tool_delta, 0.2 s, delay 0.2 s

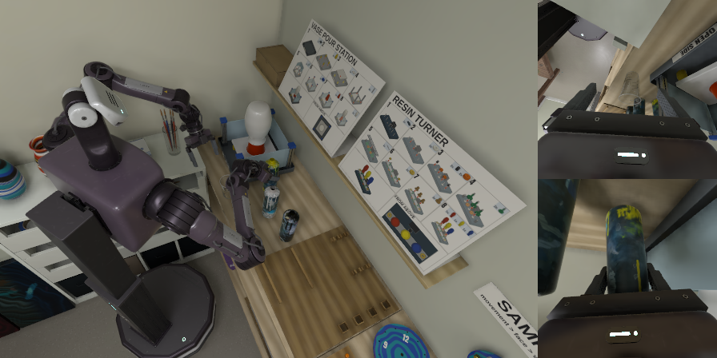R 110 1041 870, 63 65 43, -64 11 76, 65. L -189 1012 916, 32 86 -39, 68 8 73, 110. Base. Camera 1174, 7 78 63, 100 -9 0

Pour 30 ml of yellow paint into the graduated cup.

R509516480481498451490 L500500500 B500500500
